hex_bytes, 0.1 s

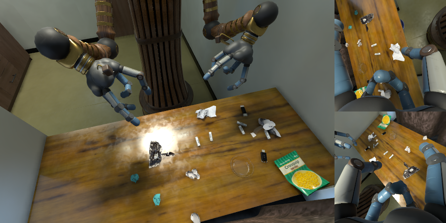R -125 440 352, 69 71 -14, -72 67 -18, 70, tips 0 -45 179, 109 0 179, 0 45 179, 26 0 114. L 222 546 533, -43 85 -31, -59 0 81, 90, tips 0 55 179, 139 0 161, 0 -55 179, 26 0 114. Camera 1610, -4 83 56, 100 5 0

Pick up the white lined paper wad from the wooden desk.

7E2854854800800800A448008008008008008008008008008008008007C07FC86680080080089E800800800800800800800800800800800800
